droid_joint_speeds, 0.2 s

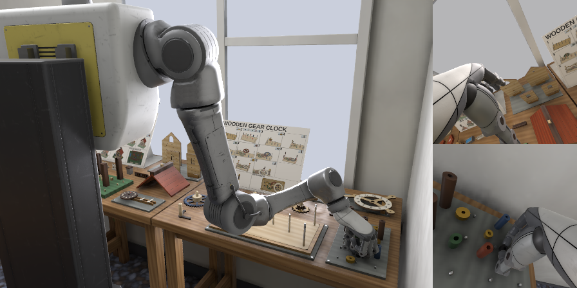R joints 5 8 31 79 -33 -84 87, 363 -626 4, 0 0 -100, -43 -91 0, 2, tips 18 38 122, 19 64 123, 7 47 77, -11 43 68. L joints 79 66 -88 123 47 -66 88, 649 202 370, 0 0 -100, -100 0 0, 104, tips 9 10 133, 25 -112 135, 7 -113 135, -11 -113 131. Torso joints 911. Base. Camera -565 -525 607, 90 32 -29, 33 -94 -2

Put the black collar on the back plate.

[0.00, 0.00, 0.00, 0.17, 0.01, -0.14, -0.09, 1.00, 0.001, 0.005, -0.001, 0.000, 0.000, 0.000, 0.000, 0.001, -0.013, 0.000, 0.000, -0.013, 0.00, 0.00, 0.00, 0.00, 0.00, 0.00, 0.00, 0.00, 0.000, 0.000, 0.000, 0.000, 0.000, 0.000, 0.000, 0.000, 0.000, 0.000, 0.000, 0.000, 0.001, 0.000, 0.000, 0.00]
